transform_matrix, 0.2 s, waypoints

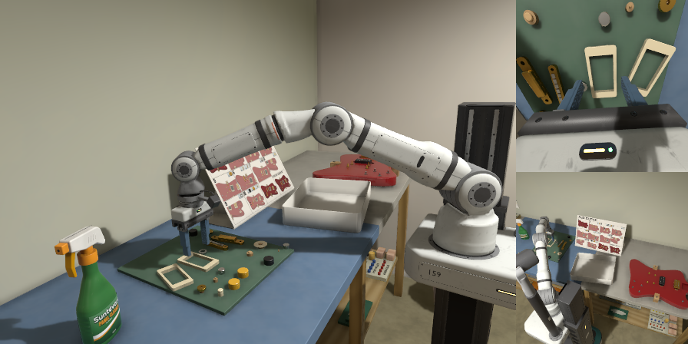R 487 -577 63, 0 0 -100, 100 8 0, 64. Base. Camera 1062 108 501, -76 -60 -26, -61 79 -5
matrix: -0.077 0.997 -0.004 0.487 0.997 0.077 0.001 -0.577 0.002 -0.004 -1.000 0.063; gripper: 0.064
base: 0.000 0.000 0.000

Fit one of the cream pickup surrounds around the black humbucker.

matrix: -0.077 0.997 0.000 0.489 0.997 0.077 -0.001 -0.578 -0.001 0.000 -1.000 0.058
